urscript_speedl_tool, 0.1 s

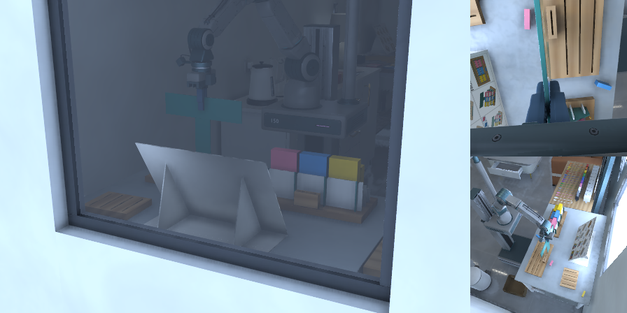R -114 419 1976, -1 100 2, 49 -1 87, 4. Base. Camera 1507, 0 29 96, 100 1 0

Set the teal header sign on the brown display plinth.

speedl(in_tool([-0.261, -0.055, -0.011, -0.02, 0.12, 0.00]), a=5)
rq_move(255)
set_base([0.000, 0.000, 0.00])
